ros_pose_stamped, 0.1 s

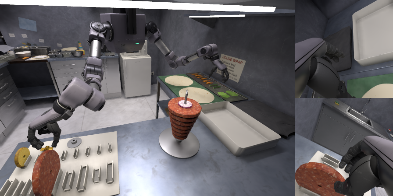R 542 -653 208, 7 -19 -98, -45 -88 13, 27, tips 15 26 124, 22 68 125, 5 68 125, -11 40 66, -27 37 59. L 592 424 207, 0 0 -100, -100 0 0, 96, tips 15 12 123, 26 -105 124, 5 -106 125, -16 -106 122, -40 -102 103. Base. Camera 1020 -592 590, -67 55 -50, 63 78 1
right_pose: {position: {x: 0.5419, y: -0.6531, z: 0.2081}, orientation: {x: 0.968, y: -0.230, z: 0.058, w: 0.083}}
right_gripper: {position: 0.0272}
right_thumb: {thumb_x: 0.0149, thumb_y: 0.0258, thumb_z: 0.1242}
right_index: {index_x: 0.0224, index_y: 0.0681, index_z: 0.1252}
right_middle: {middle_x: 0.0050, middle_y: 0.0679, middle_z: 0.1251}
right_ring: {ring_x: -0.0113, ring_y: 0.0400, ring_z: 0.0662}
right_little: {little_x: -0.0270, little_y: 0.0375, little_z: 0.0595}
left_pose: {position: {x: 0.5920, y: 0.4244, z: 0.2070}, orientation: {x: 0.707, y: -0.707, z: 0.001, w: 0.000}}
left_gripper: {position: 0.0960}
left_thumb: {thumb_x: 0.0150, thumb_y: 0.0120, thumb_z: 0.1231}
left_index: {index_x: 0.0259, index_y: -0.1054, index_z: 0.1244}
left_middle: {middle_x: 0.0050, middle_y: -0.1062, middle_z: 0.1253}
left_ring: {ring_x: -0.0161, ring_y: -0.1064, ring_z: 0.1217}
left_little: {little_x: -0.0397, little_y: -0.1020, little_z: 0.1032}
base: {forward: 0.0000, left: 0.0000, turn_left: 0.000}

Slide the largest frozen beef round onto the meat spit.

right_pose: {position: {x: 0.5348, y: -0.6749, z: 0.2033}, orientation: {x: 0.964, y: -0.231, z: 0.060, w: 0.118}}
right_gripper: {position: 0.0273}
right_thumb: {thumb_x: 0.0150, thumb_y: 0.0257, thumb_z: 0.1242}
right_index: {index_x: 0.0220, index_y: 0.0673, index_z: 0.1253}
right_middle: {middle_x: 0.0050, middle_y: 0.0676, middle_z: 0.1248}
right_ring: {ring_x: -0.0113, ring_y: 0.0399, ring_z: 0.0662}
right_little: {little_x: -0.0270, little_y: 0.0375, little_z: 0.0596}
left_pose: {position: {x: 0.5921, y: 0.4245, z: 0.2070}, orientation: {x: 0.707, y: -0.707, z: 0.001, w: 0.000}}
